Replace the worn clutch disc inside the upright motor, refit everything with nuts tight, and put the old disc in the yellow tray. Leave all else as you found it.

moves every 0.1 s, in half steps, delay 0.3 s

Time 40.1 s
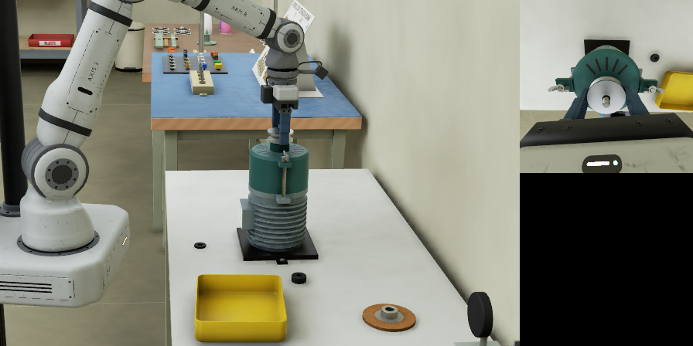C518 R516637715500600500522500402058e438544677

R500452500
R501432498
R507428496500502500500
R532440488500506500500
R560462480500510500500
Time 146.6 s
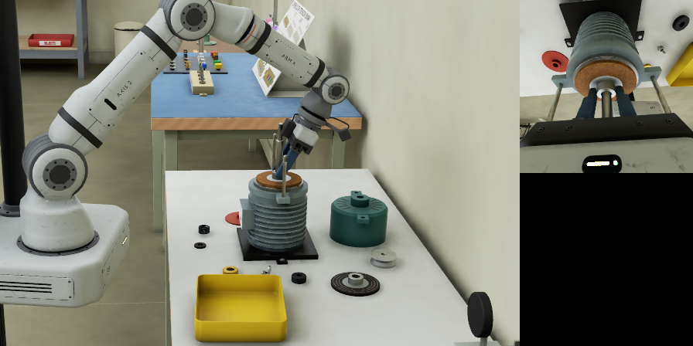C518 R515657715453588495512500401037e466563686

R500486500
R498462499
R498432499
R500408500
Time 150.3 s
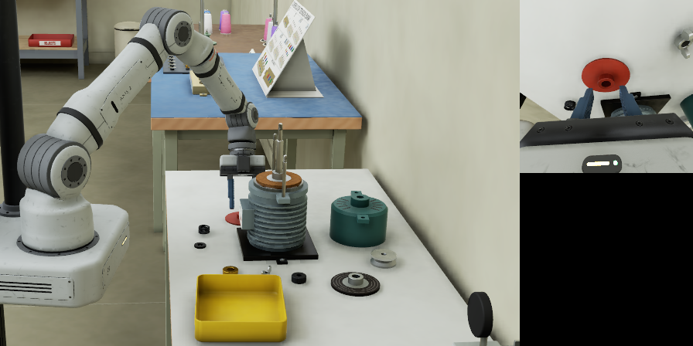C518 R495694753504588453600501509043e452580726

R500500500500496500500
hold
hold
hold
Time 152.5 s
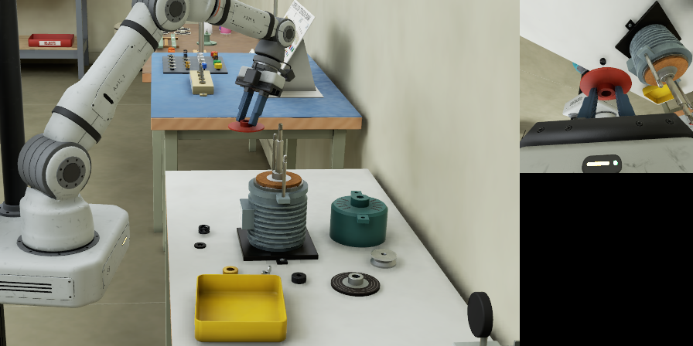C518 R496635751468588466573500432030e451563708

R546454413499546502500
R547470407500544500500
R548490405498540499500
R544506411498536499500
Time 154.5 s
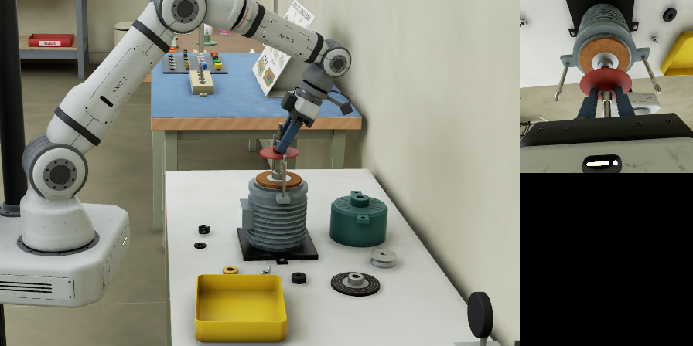C518 R515644715453588494512500401030e462559684

R500512500
hold
hold
R500502500501502498515
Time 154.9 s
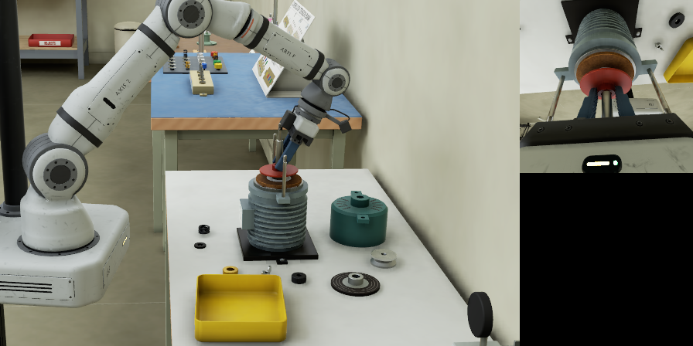C518 R515653715453588494512500401030e464562685

hold
R500502500500500500500
hold
hold
hold
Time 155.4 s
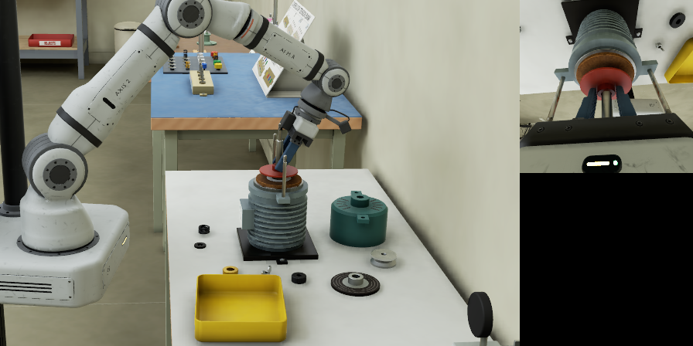C518 R515653715454588495511500401037e464562685

R498486499
R498462499
R500432500
R500406500
R500396500
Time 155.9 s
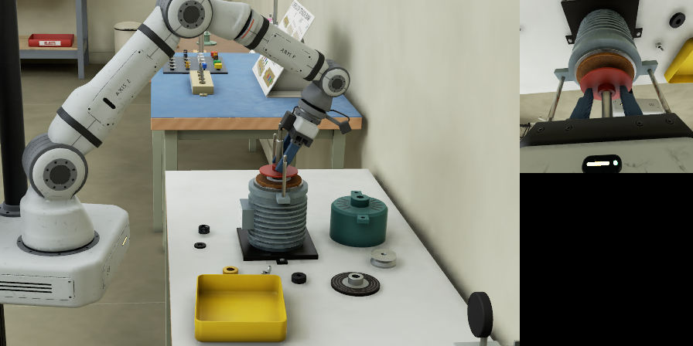C518 R515652715453588495512500401045e464561685

R498394499
R491410504500496500497
R474434509500488500500
R449468519500478500500
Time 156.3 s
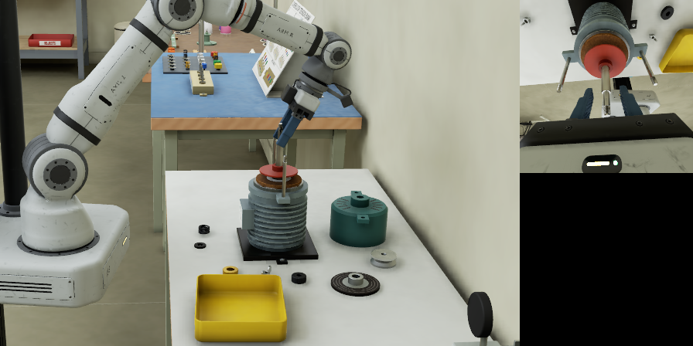C518 R515635715453588495512500401045e460557683

R421500528500466500500
R408528532500456500500
R407550534499448502500
R417568530499444502500
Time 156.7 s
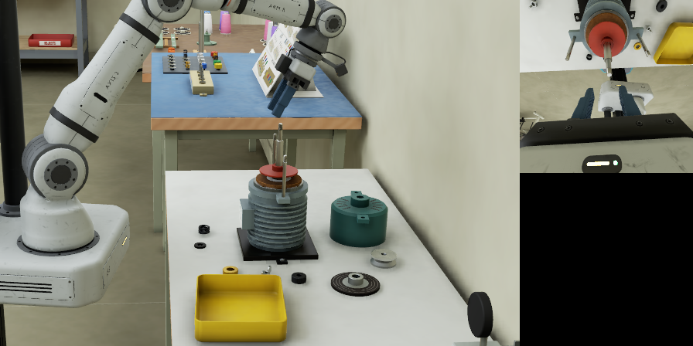C518 R509621717454589491520500402042e453553683

R426580527500440500500
R435588523500438500500
R445594520500438500500
R456602517500438500500
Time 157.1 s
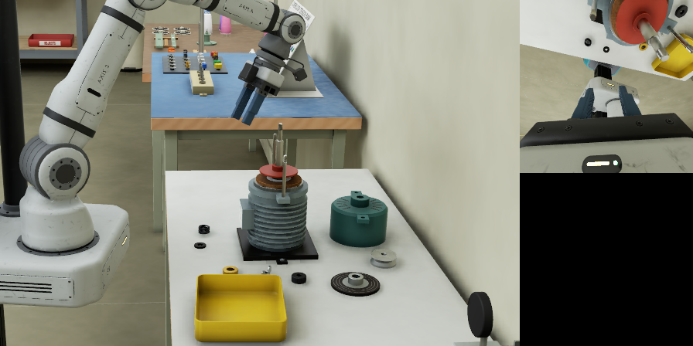C518 R491630723460588475552500415042e443549687

R463604514500438500500
R470608512500440500500
R476610510502442501500
R482610505502446501500
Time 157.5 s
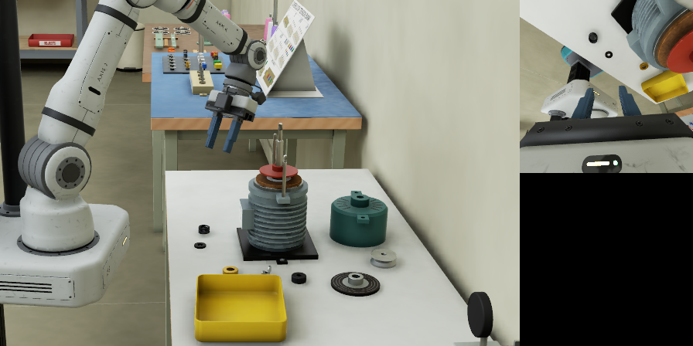C518 R479650727475588460584500446042e438549695

R486610504501450498500
R493600504501460498500
R498580501502470501500
R500552500502482501500
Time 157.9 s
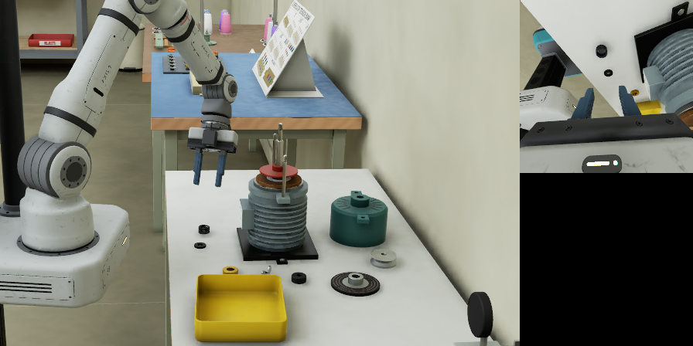C518 R473676729495588453599501490042e439556708

R500522500
hold
hold
hold
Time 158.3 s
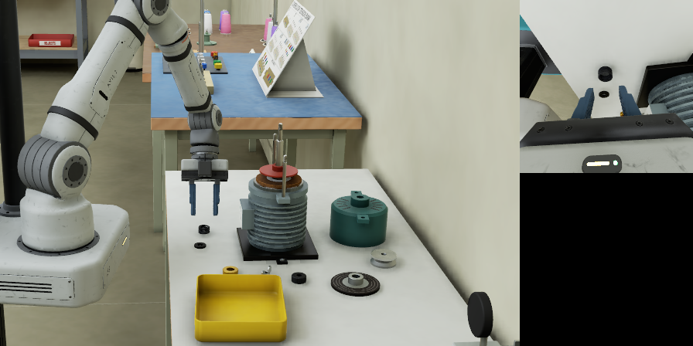C518 R473690730504588453600501509042e441561714

R500514500
R500530500
R500534500
R500528500
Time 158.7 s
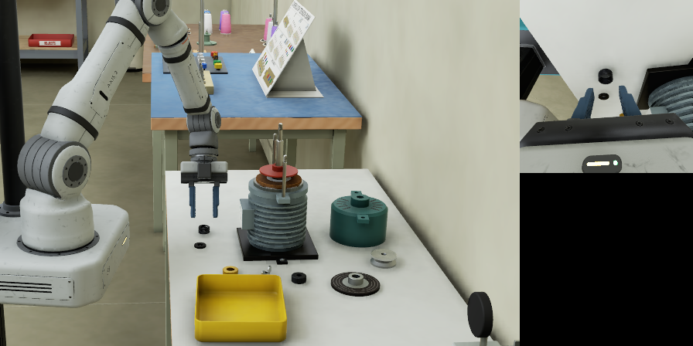C518 R473690730504588453600500509042e441561714

R498520499500502500500
R500516500500504500475
R500508500500502500500
R500502500500498500500
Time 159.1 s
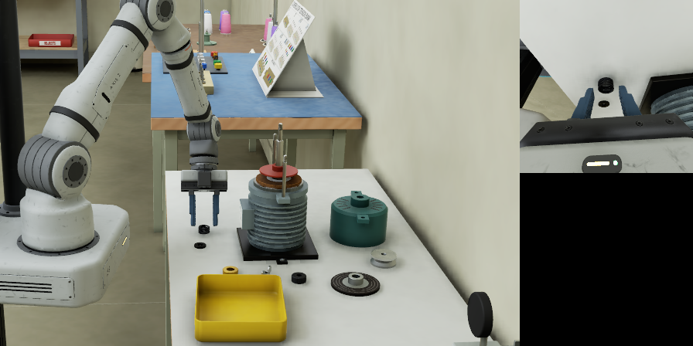C518 R473696730504588453600500509042e443565717

R500500500
hold
hold
hold
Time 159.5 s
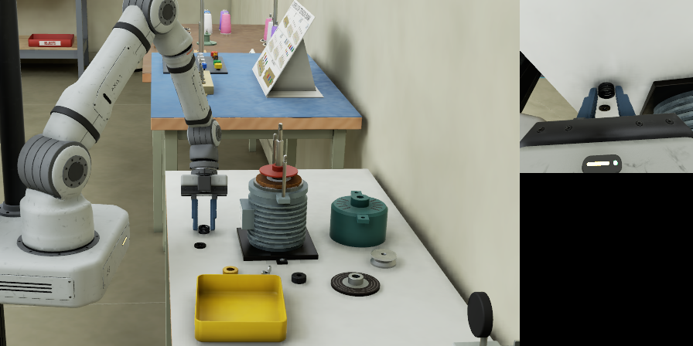C518 R473698730504588453600500508028e444566719

hold
R500476500500502500500
R500450500500508500500
R501420498500520500500
R503402497500532500500
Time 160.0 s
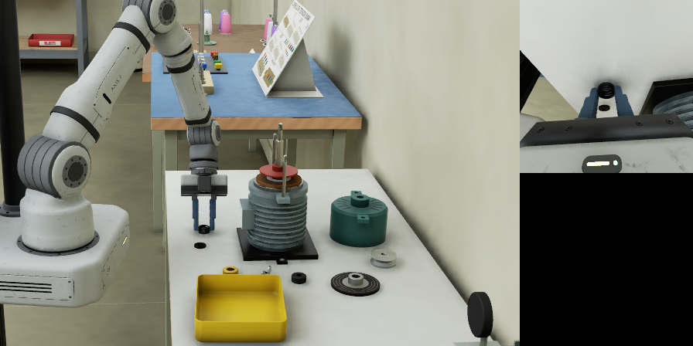C518 R473697730504588453600500508027e444566718

R509390496500540500500
R512388495500546500500
R516390494500552500500
R521390491499556502500
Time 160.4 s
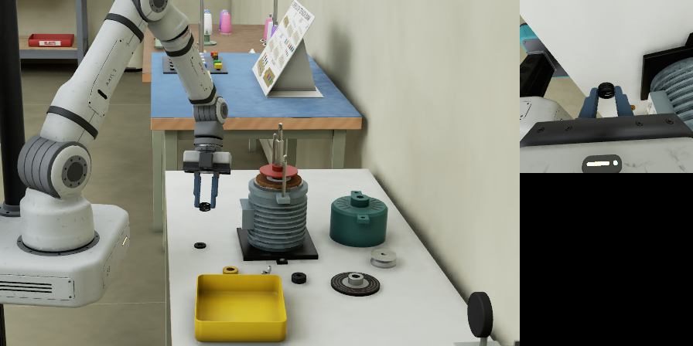C518 R473681730496588454600500492027e441559711

R526392489498556501500
R532394488498558501500
R539398486500560500500
R549402483500560500500
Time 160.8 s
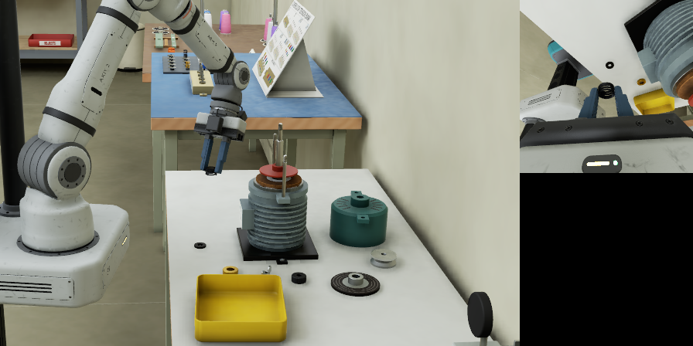C518 R477658728479589459590500456027e438551699

R558408479500558500500
R564414479499556502500
R574424473499554502500
R583436470498550499500
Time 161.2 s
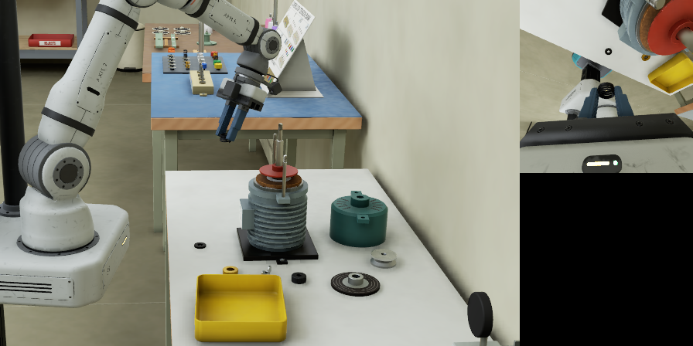C518 R486637725464589471564500423027e440548690

R590456467498546499500
R590476469500540500500
R572502475500530500500
R547520482500520500500
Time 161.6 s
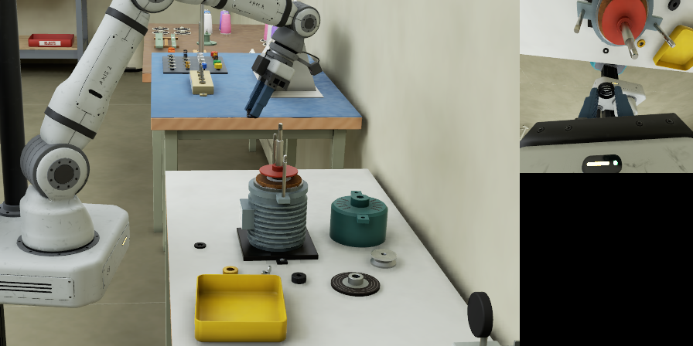C518 R504621719455588487527500404027e449551684

R521520493
hold
hold
hold
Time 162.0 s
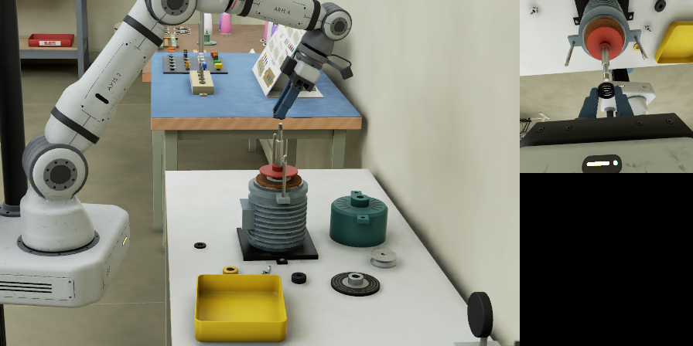C518 R514622715453588495512500401027e457555683

R498520499
R498540499
R500556500
R500562500
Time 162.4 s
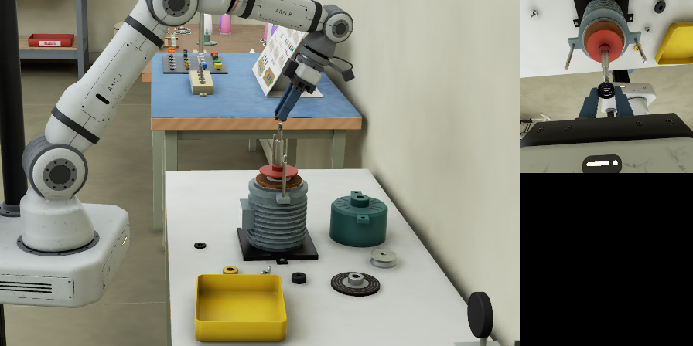C518 R515623715453588495512500401027e458556683

R500564500
R500564500
R500560500
R500554500
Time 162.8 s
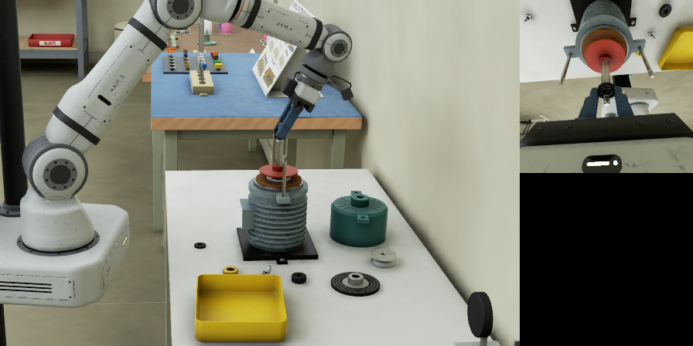C518 R514635715453588495512500401027e459557683

R500538500
R500524500
R500512500
hold
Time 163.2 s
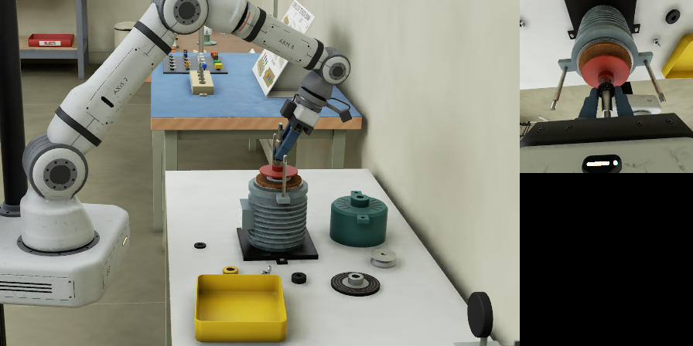C518 R514648715453588495512500401027e463560685

hold
R500502500500502500515
hold
hold
hold
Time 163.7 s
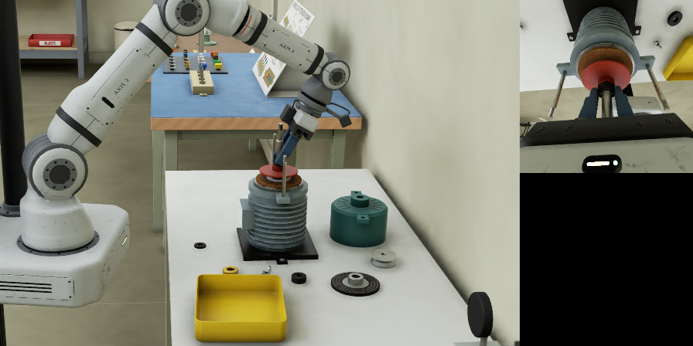C518 R515649715453588495512500401027e463561685

hold
hold
R498486499
R498466499
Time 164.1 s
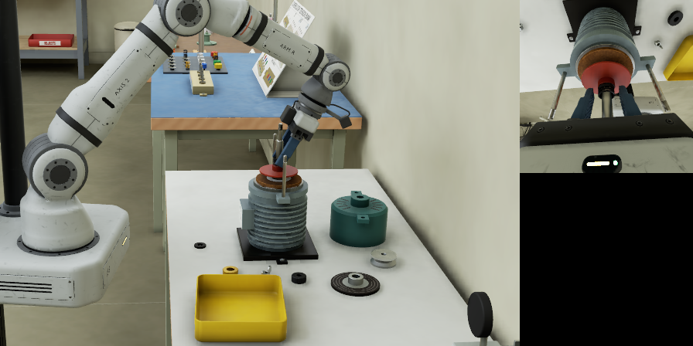C518 R515649715453588495511500401042e464561685

R500438500
R500414500
R501400498500500500506
R499402498
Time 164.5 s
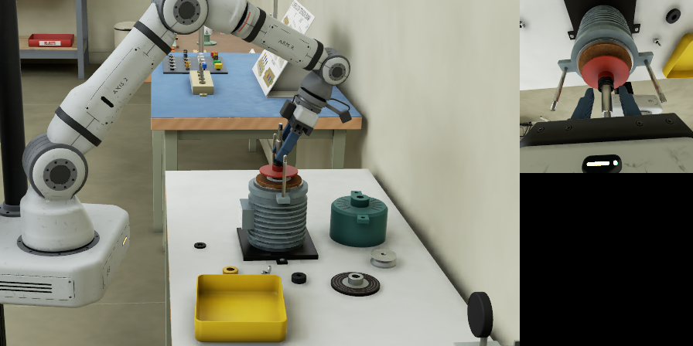C518 R514645715453588495511500401042e462560684

R493420490500504500500
R481446472500510500500
R465472448500518500500
R452496426499526502500
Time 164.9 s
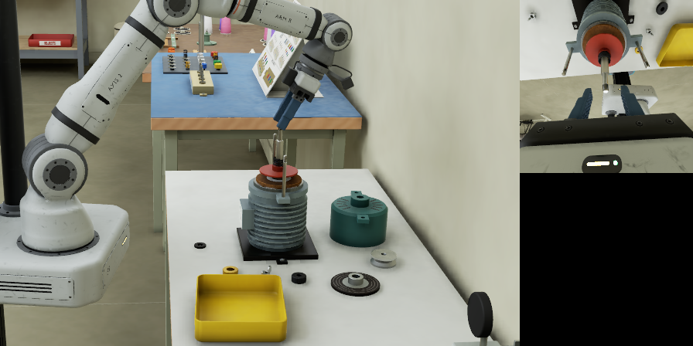C518 R514625715454588495511500401048e458556683

R445516416499534502500
R443530415500538500500
R446544420500540500500
R450558426500542500500
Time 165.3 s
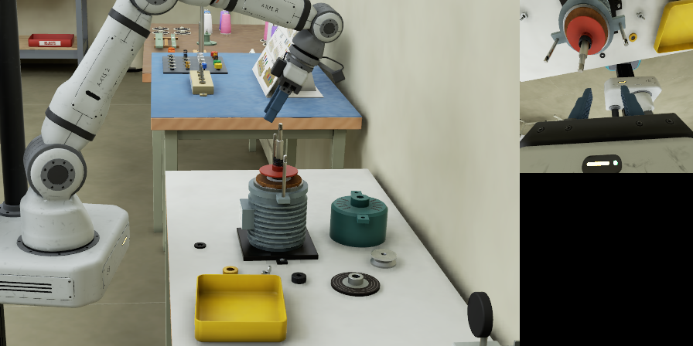C518 R507621703453588502496500400048e450549675

R457570432498542499500
R463580442498540499500
R470590452500538500500
R479598465500534500500
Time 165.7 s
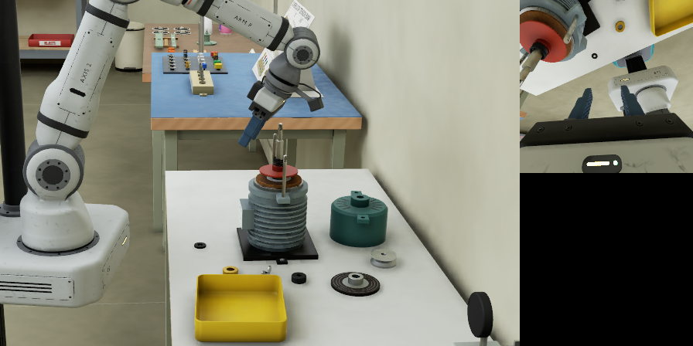C518 R496631687456588516467501406048e438543666

R486602475498530499500
R491604487498522499500
R495606495500514500500
R499608498
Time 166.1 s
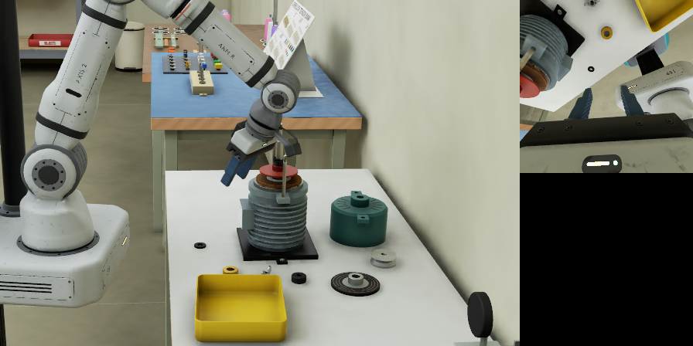C518 R490651678461588527443501418048e438542661

R500608500
R502606501
R500594500
R500576500
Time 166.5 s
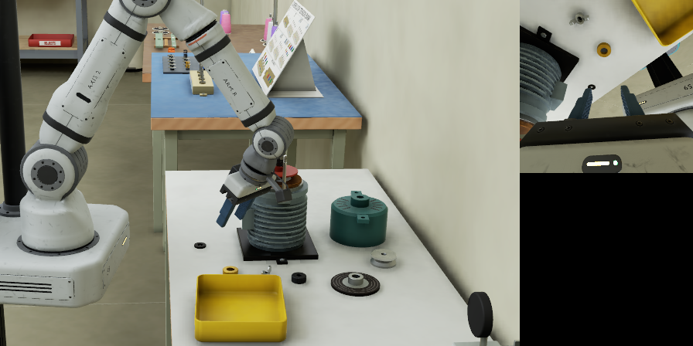C518 R489673676464588530436500423048e450548659

R500548500
R500520500
hold
hold
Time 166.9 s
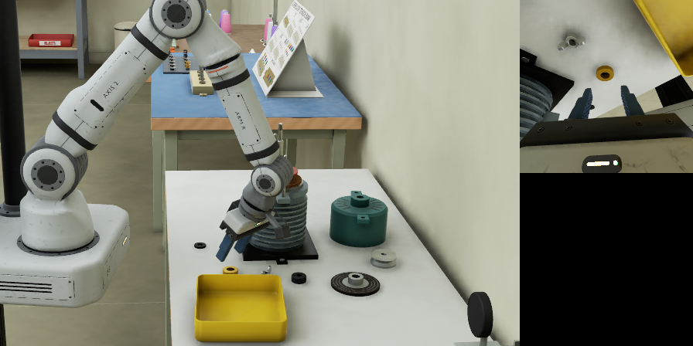C518 R489691676463588530437500423048e464557659

hold
hold
R502518501
R502534501
R502536501500502500500
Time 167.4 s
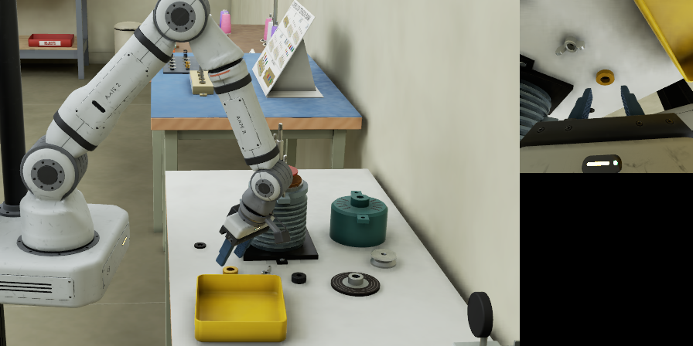C518 R489692676464588530436500423048e466559659

R500524500500504500474
R498512499500502500500
R500504500500498500500
hold
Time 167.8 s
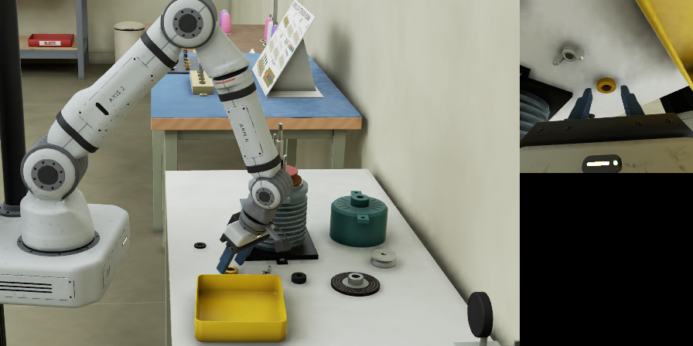C518 R490697677464588530436500423048e470562659

hold
hold
hold
hold
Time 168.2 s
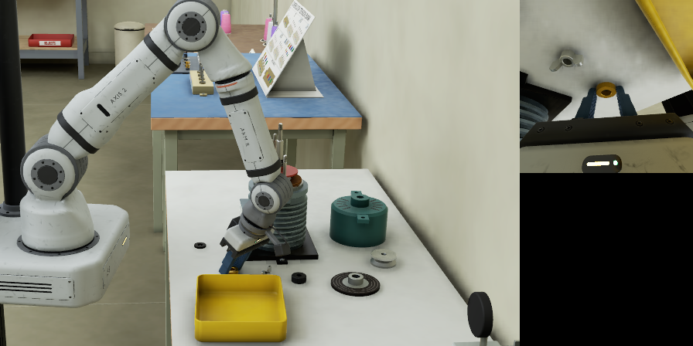C518 R490699677464588530436500423033e471563659

R498474499
R498446499
R500416500
R500398500
R500386500
R500384500499498502500
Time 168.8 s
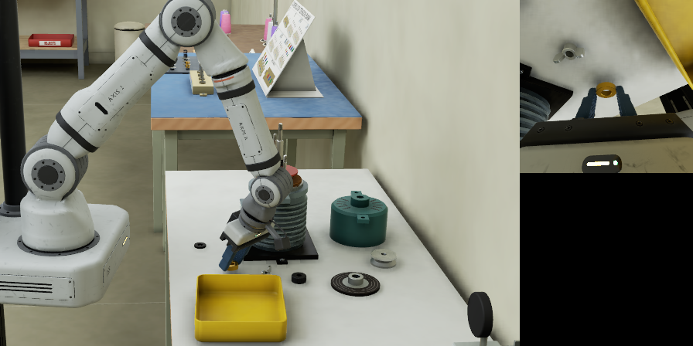C518 R489694677464588530436500423033e467560659

R501384502499494502500
R502384507500486500500
R508386517500476500500
R517392528499468502500
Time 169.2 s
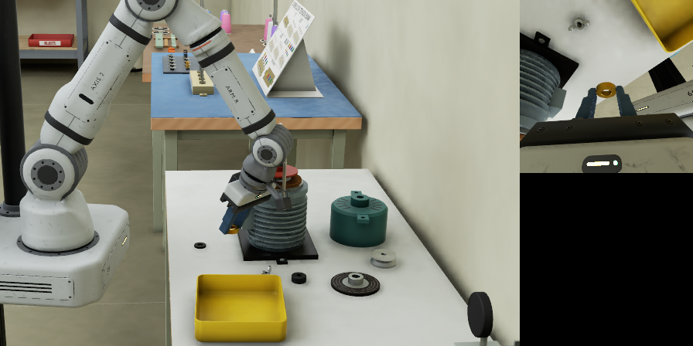C518 R490672676464588530436500423033e451548659

R528400541501462502500
R535406552502460501500
R540414563500458500500
R546424571499456502500
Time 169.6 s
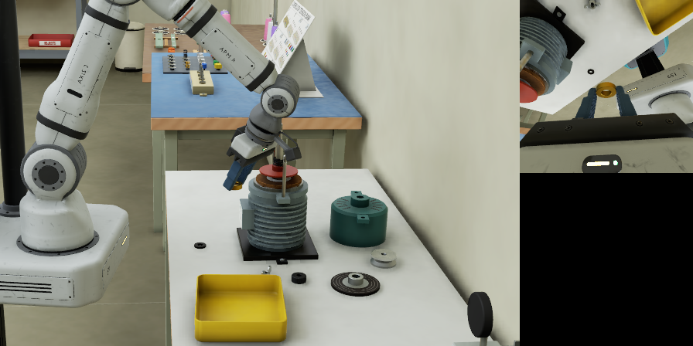C518 R491648680460589523449500414033e439543661

R552436579501456502500
R557448585502458501500
R558462589502462501500
R556478587500466500500
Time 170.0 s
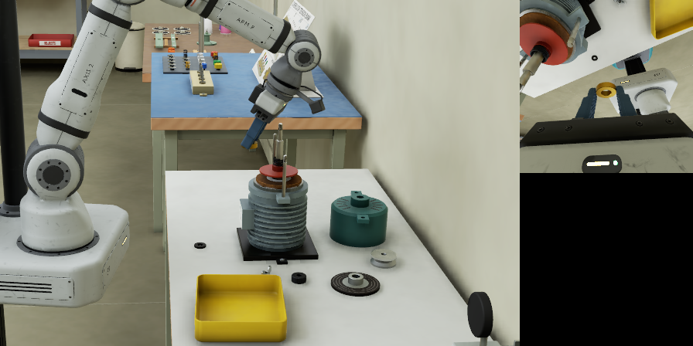C518 R499630692455589511476499403033e441544668

R545502569500474500500
R529520546502484501500
R513518520502492501500
R505508505
